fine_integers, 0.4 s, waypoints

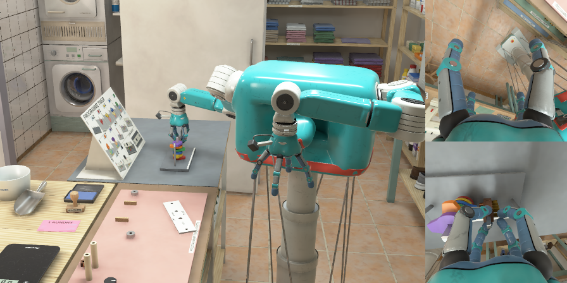R -357 -607 84, -12 -2 -99, -85 52 9, 17, tips 0 -19 123, 12 0 121, 0 11 121, -19 0 123. L 418 24 330, 0 0 -100, 0 -100 0, 126, tips 0 73 123, 73 0 123, 0 -73 123, -73 0 123. Base. Camera 1638 296 902, -87 -33 -35, -35 94 0
-35731,-60659,8398,14875,-26407,-626,1651,0,-1916,12292,1207,0,12077,0,1075,12056,-1873,0,12291,41771,2367,32982,-31416,-2,13,12610,0,7271,12313,7280,0,12308,0,-7279,12309,-7280,0,12308,0,0,0

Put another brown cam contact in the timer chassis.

-35687,-60625,8375,14880,-26415,-629,1720,0,-2018,12297,1307,0,12077,0,1175,12056,-1981,0,12309,41806,2365,32967,-31416,-2,12,12610,0,7274,12311,7281,0,12308,0,-7281,12307,-7280,0,12308,-3,-19,-3
